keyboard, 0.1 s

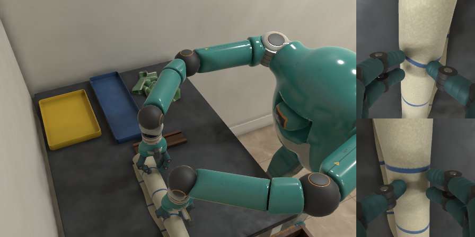R -78 867 698, 0 100 1, 92 0 39, 21, tips 0 -19 145, 12 20 147, -12 19 147. L -11 866 532, -10 97 23, -92 0 -39, 23, tips 0 20 145, 12 -19 147, -12 -20 147. Base. Camera 932, 0 67 74, 100 0 0

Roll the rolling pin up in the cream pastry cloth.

R> a16 r1 s7 j1 z3 L> a15 r1 s7 k1 j2
